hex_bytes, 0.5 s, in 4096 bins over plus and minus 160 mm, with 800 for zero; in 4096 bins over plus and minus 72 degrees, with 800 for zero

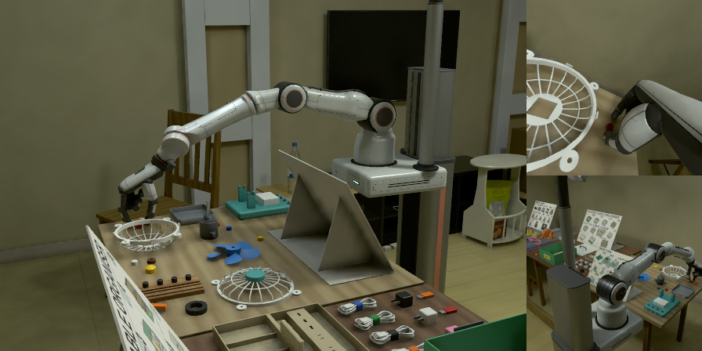R -419 604 1710, -2 100 0, -99 -2 -13, 17, tips 22 39 176, 22 93 178, 9 62 105, -14 57 93, -30 56 84. Base. Camera 631, 0 26 97, 100 1 0

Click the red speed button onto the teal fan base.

7EC7F584D7F37FE7F1D748008008008008008008008008008047FE80C800800800800800800
